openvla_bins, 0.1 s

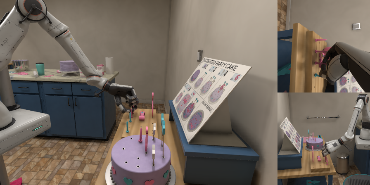R -37 112 924, 46 83 -30, 79 -23 56, 0, tips 24 52 155, 26 78 157, 9 62 105, -14 57 94, -30 55 84. Camera 1306, 2 -96 -28

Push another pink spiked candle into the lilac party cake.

128 128 128 128 128 128 0 128 128 128 128 128 128 128 128 127 128 129 126 128 129 127
